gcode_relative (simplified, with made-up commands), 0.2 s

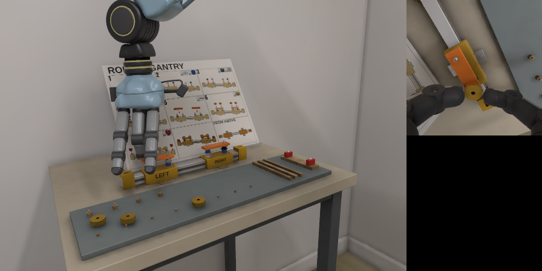R 862 -338 70, 0 0 -100, -16 99 0, 23, tips 0 -25 158, 30 122 160, 0 21 160, -30 124 158. Camera 618 261 272, 18 -95 -26, -98 -17 -5

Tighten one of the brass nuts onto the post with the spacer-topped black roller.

G91 G1 X-0.4 Y-0.5 Z0.2 A-0.1 B0.1 C19.7 S22.0
M100 (index) 0.0 1.4 -1.1
